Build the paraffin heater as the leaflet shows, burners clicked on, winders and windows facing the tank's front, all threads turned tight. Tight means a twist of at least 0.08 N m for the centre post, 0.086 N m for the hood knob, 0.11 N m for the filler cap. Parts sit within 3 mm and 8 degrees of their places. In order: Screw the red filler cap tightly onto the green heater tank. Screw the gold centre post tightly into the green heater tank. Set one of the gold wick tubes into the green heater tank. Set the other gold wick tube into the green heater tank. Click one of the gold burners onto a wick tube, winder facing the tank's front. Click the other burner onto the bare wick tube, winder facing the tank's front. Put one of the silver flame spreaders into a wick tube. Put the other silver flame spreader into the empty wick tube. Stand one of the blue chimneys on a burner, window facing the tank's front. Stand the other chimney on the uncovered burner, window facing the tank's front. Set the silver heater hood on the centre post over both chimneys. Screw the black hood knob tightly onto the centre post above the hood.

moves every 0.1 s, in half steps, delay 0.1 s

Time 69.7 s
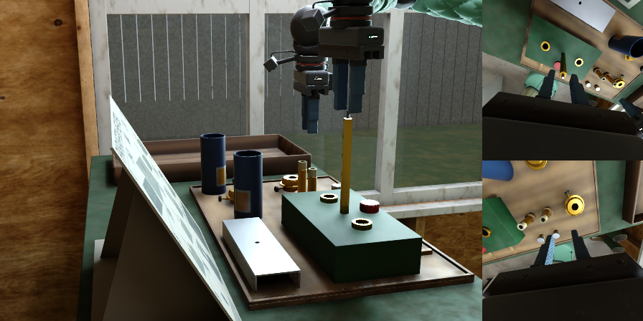C514 R538561548501600500481500598034e613479649 L545535476501600500456500590029e610482368

R484536453500478502500 L456470462
R493520474498488502500 L438488447
R498506490498494502500 L427504437
L421510430500498502500e490514506
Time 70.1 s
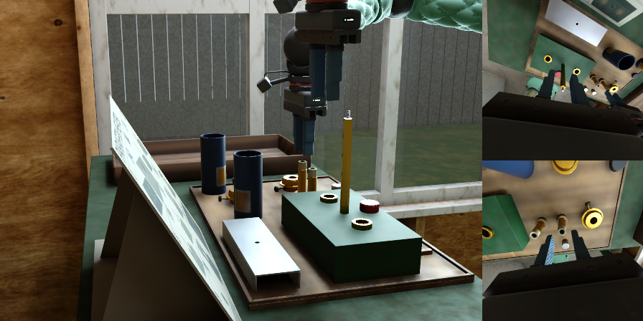C514 R534569539500600500467500594034e606485640 L532531466501600500456500590029e611481367

R502496500500500500500 L421512428e490508508
L421512424500498502500
L423514422
R502498502 L427512425
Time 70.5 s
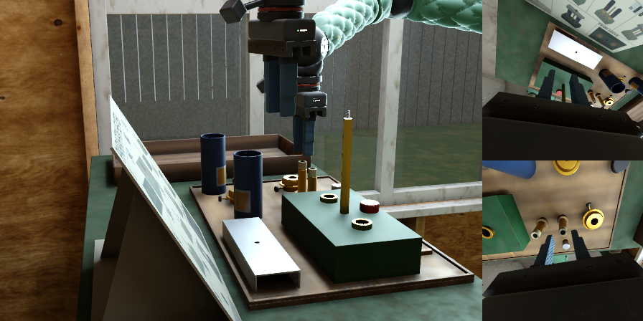C514 R534569538500600500466500594034e606485639 L517534452501600501455500589029e611483366

L433510431e477512519
L445508443e477506521
L462504460e477506521
L479500477
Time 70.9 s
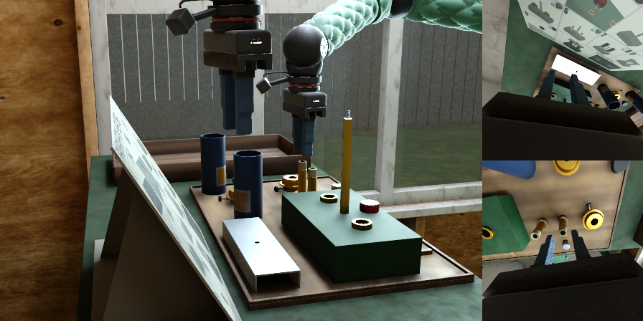C514 R534569538500600500466500594034e606485639 L500537435501600501455500589029e609486368

L492498492
hold
hold
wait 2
R502500502
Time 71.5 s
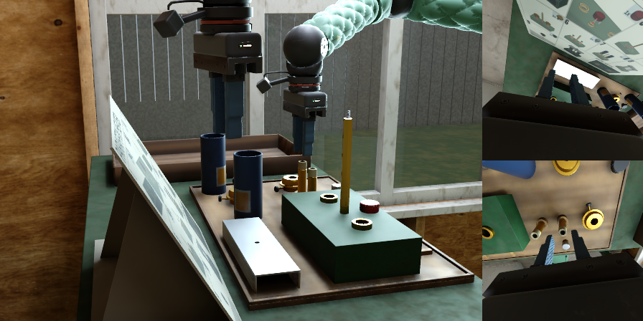C514 R534569538500600500467500594034e606485639 L498538433500600501455500589029e609486368

R502506502
R504516502
R504524500
R502528500
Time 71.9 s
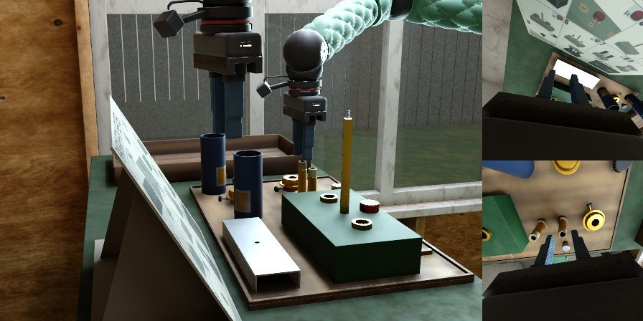C514 R534572538500600500466500594034e606486639 L498538433500600500455500589029e609486368

R502526502
R504518502
R504508502
hold
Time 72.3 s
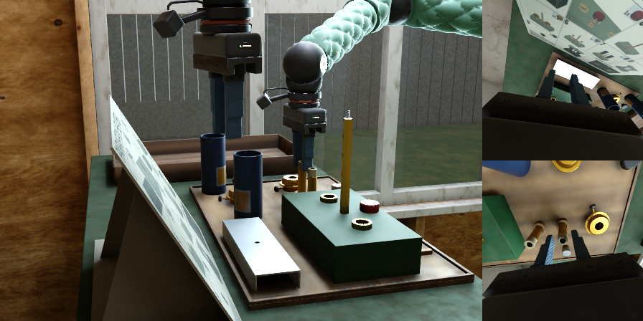C514 R534578538500600500467500594034e605489639 L498538433500600500455500589029e609486368

R502498502
R502498500500500500478
Re493506486
hold
hold
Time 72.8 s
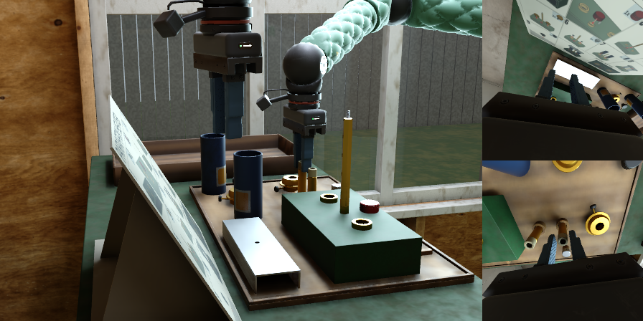C514 R534578538500600500467500594018e605489639 L498538433500600500455500589029e609486368

hold
hold
R502496502500500500494
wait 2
R504494502
R504488502
R502474500
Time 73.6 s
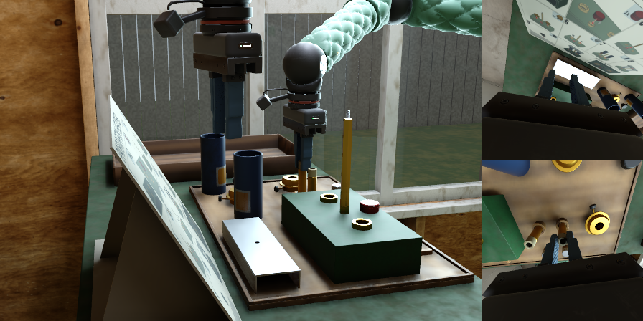C514 R534577538500600500466500594017e605489639 L498538433500600500455500589029e609486368

R500458498
R496444492500496500500
R489436481500488500500
R478438461500478500500
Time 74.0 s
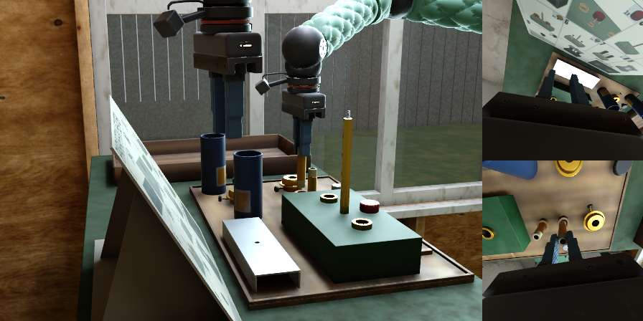C514 R533568537500600500464500593017e606485638 L498538433500600500455500589029e609486368

R471440443500470500500 L502496500
R477448427500464500500
R492456420500460502500
R514464413498460502500e475500425
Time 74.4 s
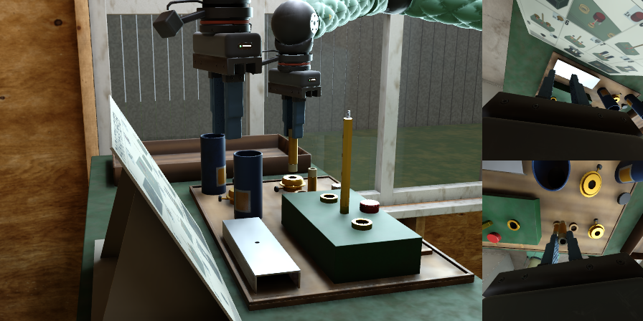C514 R527557523501600500443500582017e602482627 L498538433500600501455500589029e609486368

R536476414498460500500
R550494418500458500500
R554508420500458500500
R545516434500466500500
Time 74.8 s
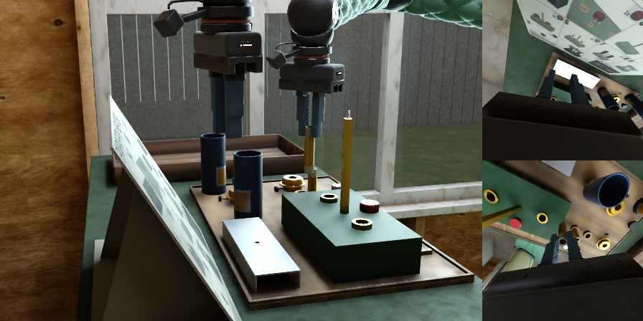C514 R535554504500600500420500560017e598480615 L498538433500600500455500589029e609486368

R536520448498472500500
R525516469498482500500
R515510487500490500500
R506504496
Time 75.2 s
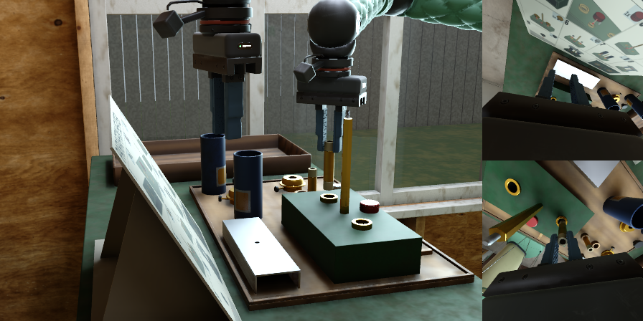C514 R541558494500600500411500545017e596483608 L498538433500600501455500589029e608486368

R504500500
hold
hold
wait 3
R504496504
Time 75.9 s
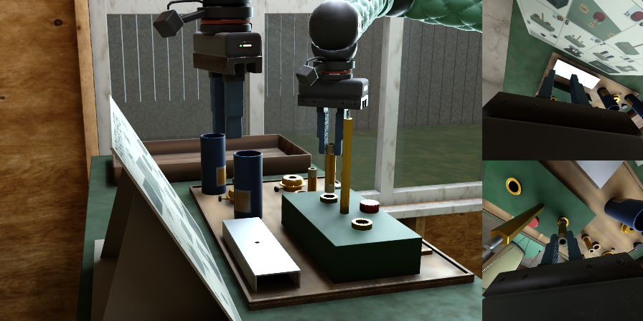C514 R542559493500600500410500544017e595484607 L498538433500600500455500589029e609486368

hold
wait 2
R502498502
R502502502
R502510502
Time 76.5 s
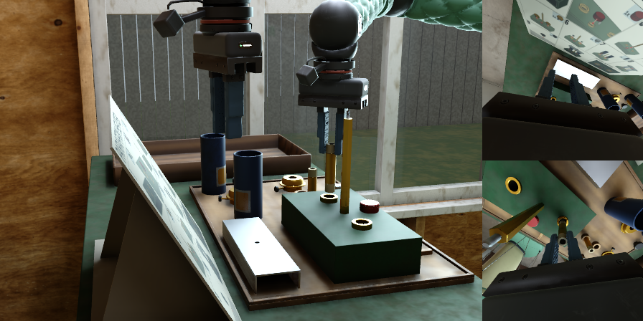C514 R542559494500600500410500544017e596484607 L498538433500600500455500589029e609486368

R502518502
R502532502
R502542502
R502550502
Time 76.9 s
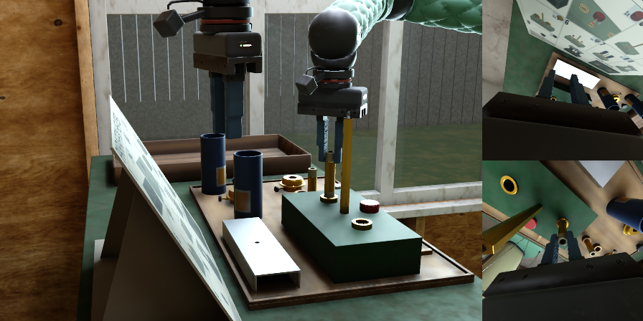C514 R542564494500600500410500544017e595486607 L498538433500600500455500589029e609486368

R504548502
R504538502e493528484
R502526502
R502514502
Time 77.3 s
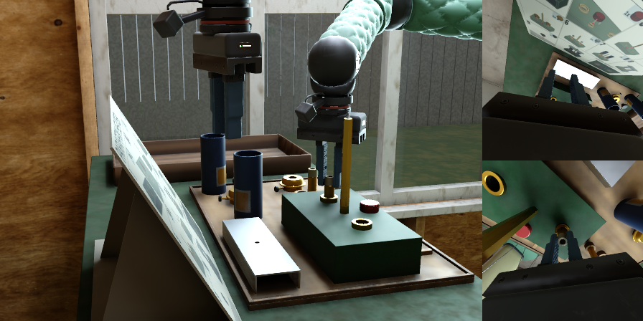C514 R542574494500600500410500544017e594492607 L498538433500600500455500589029e609486368

R504506502
hold
R502498502
hold
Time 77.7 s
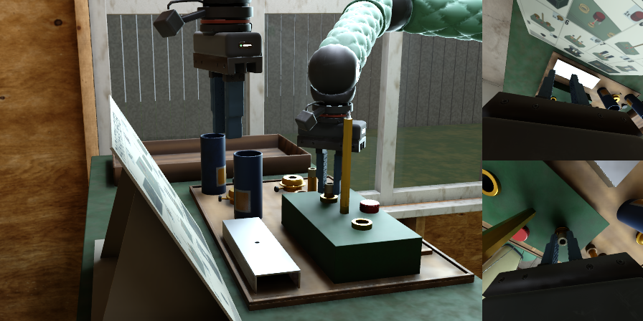C514 R542577494500600500410500544017e594493606 L498538433500600500455500589029e609486368

hold
R502496502500500500515
hold
hold
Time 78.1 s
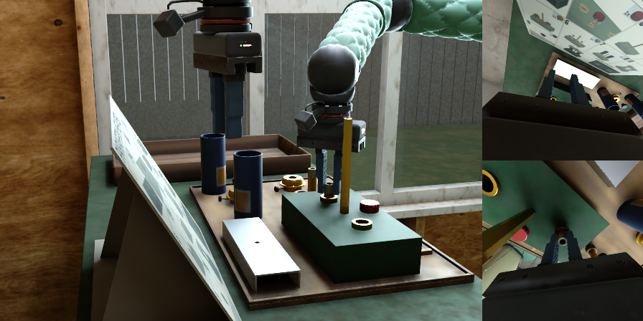C514 R542577494500600500410500544018e594493606 L498538433500600500455500589029e609486368

hold
R504496500
R504494500
R504488502
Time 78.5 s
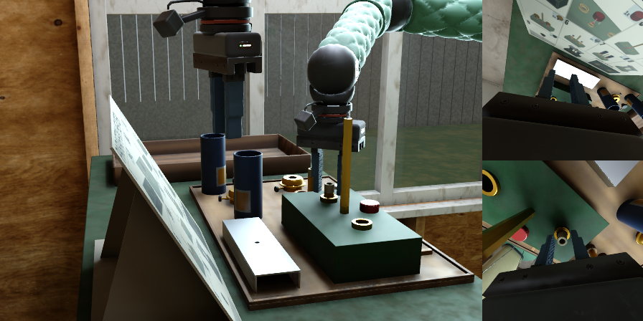C514 R542577494500600500410500544032e594493606 L498538433500600500455500589029e609486368

R502474502
R502462506
R503452518500498500500
R502448534500494500500
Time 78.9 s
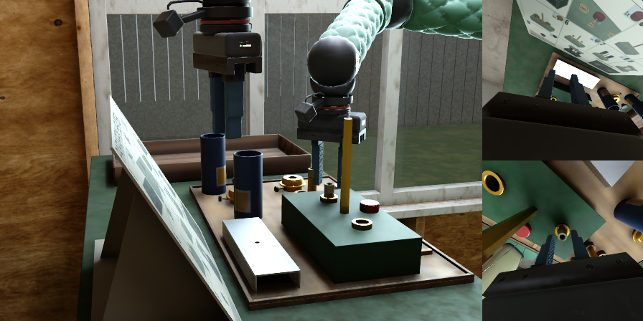C514 R542572494500600500410500544032e594490607 L498538433500600500455500589029e609486368

R499458558500492500500
R496476578500488500500
R488494592498486500500
R486508591498486500500
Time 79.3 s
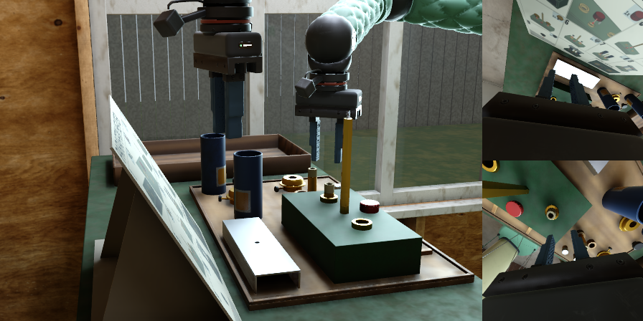C514 R541564506500600500407500538032e598487618 L498538433500600500455500589029e608486368

R488518578500488500500e510518541
R493520556502490500500e507518526
R497512532500494500500
R499506514500496500500
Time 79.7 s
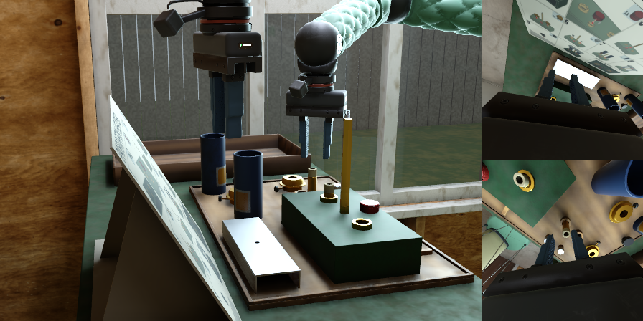C514 R538568522500600500404500529032e601489630 L498538433500600500455500589029e609486368

R500500506
R502498504
hold
hold
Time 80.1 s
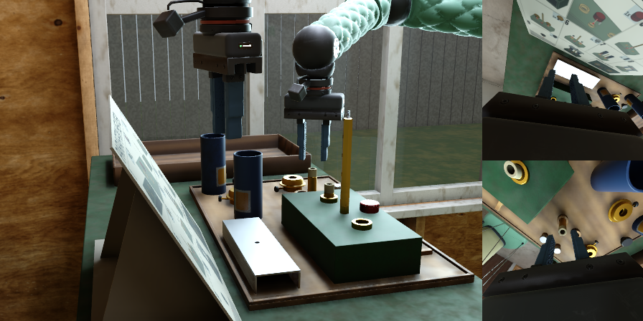C514 R538569524500600500404500527032e602490632 L498538433500600501455500589029e609486368

R502500500
R502504500
R502516502
R502524502500500502500
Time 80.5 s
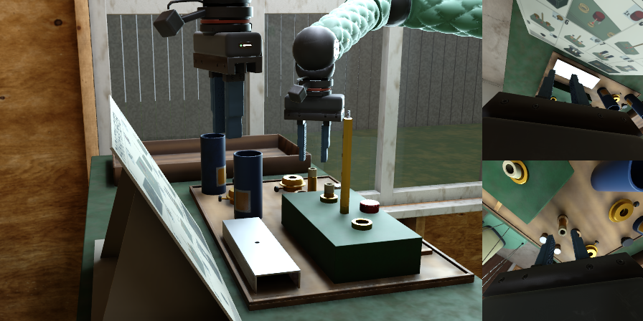C514 R538570524500600500404500527032e602490632 L498538433500600500455500589029e609486368

R502528500
R502526500
R502520502
R502508502
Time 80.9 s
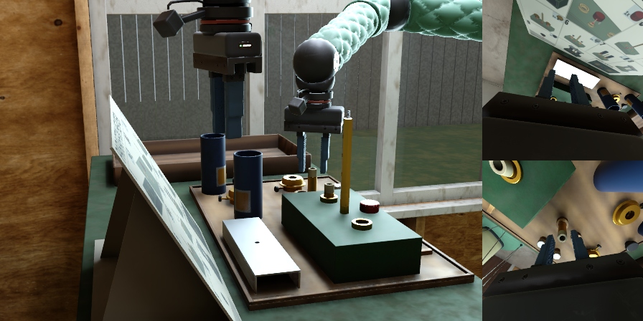C514 R537576524500600500404500527032e601493631 L498538433500600500455500589029e609486368

R504500502
R504498502500500500480
hold
hold
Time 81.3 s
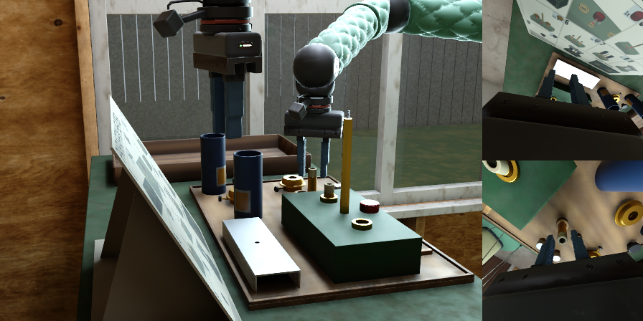C514 R538578524500600500404500527032e601494631 L498538433500600500455500589029e609486368

R502496500
hold
R502496502500500500494
hold
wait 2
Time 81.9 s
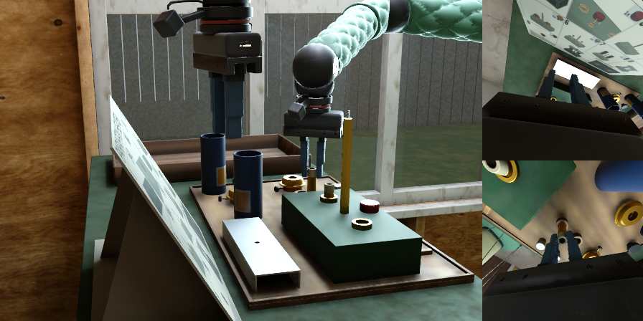C514 R537578524500600500404500527017e601494631 L498538433500600500455500589029e609486368

R504492500
R504486500
R502472500
R504456500
R514440495500498500500
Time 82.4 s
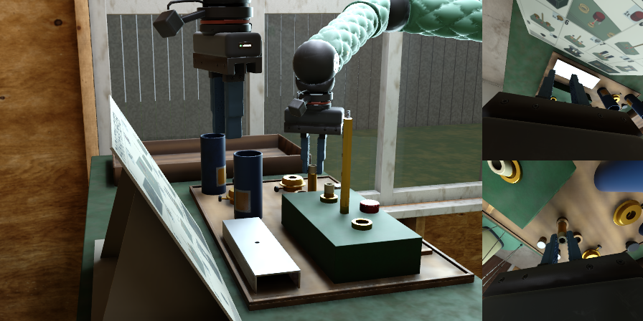C514 R537575524500600500404500527017e601493631 L498538433500600500455500589029e609486368

R527432485500496500500e501472488
R543430470500494500500e499466480
R558438455500490500500
R559448435500484500500
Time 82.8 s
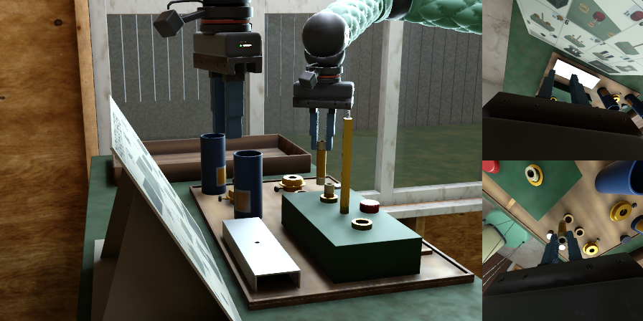C514 R543562520500600500403500524017e602485631 L498538433500600500455500589029e609486368

R556458418500480500500
R544466406500476500500
R537472398500474500500
R533476391500472500500
